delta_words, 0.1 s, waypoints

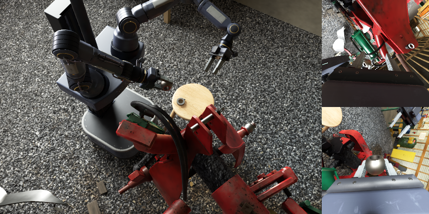R 2 1273 760, 85 53 -4, 53 -84 13, 50. L 217 1286 848, -51 36 -78, 48 -63 -61, 62. Camera 2349, -2 89 45, 100 2 0

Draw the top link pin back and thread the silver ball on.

R right 33 up 34 near 45 cw 20 tipright 7 close 10 L right 22 up 22 near 56 tipnear 13 ccw 6 tipright 13
